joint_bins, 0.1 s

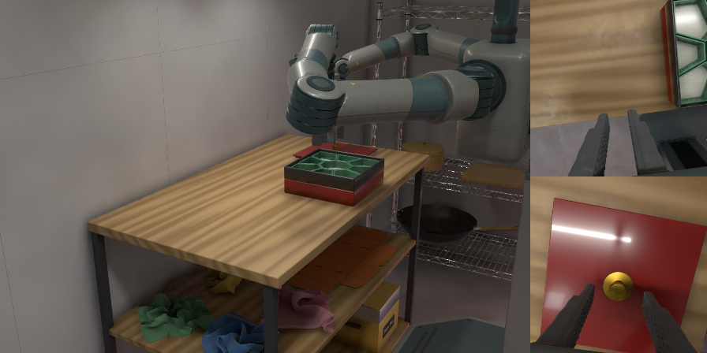R joints 99 41 -110 94 -84 75 51, 647 -259 66, 0 0 -100, 1 -100 0, 64. L joints 93 65 -70 133 -74 105 71, 420 319 227, 0 0 -100, 1 -100 0, 26. Torso joints 633. Base. Camera -257 1650 637, 51 -80 -33, -85 -53 -1

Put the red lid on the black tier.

126 128 128 128 127 127 128 128 128 128 128 128 128 128 128 51 128 128 128 128
